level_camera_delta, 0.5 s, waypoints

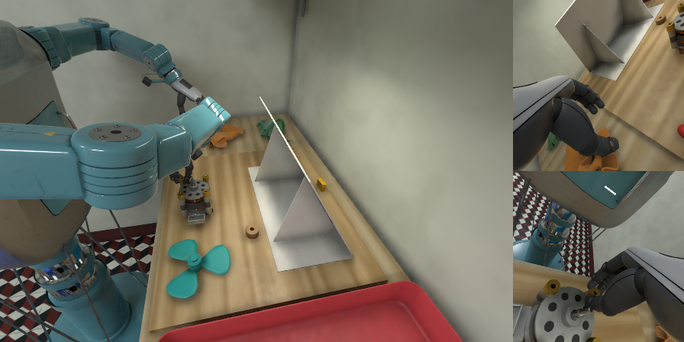R -207 433 548, 0 100 0, -95 0 32, 9, tips 15 34 124, 24 57 125, 6 59 125. L -222 380 827, 0 100 0, -98 0 20, 53, tips 15 -13 124, 24 -80 125, 6 -81 125. Base. Camera 547, 0 60 80, 100 -1 0

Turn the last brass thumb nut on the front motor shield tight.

R502500500500599499491t501512496i499495497m500493497 L500500500500500500499t500500500i500500500m500501500 B500500500
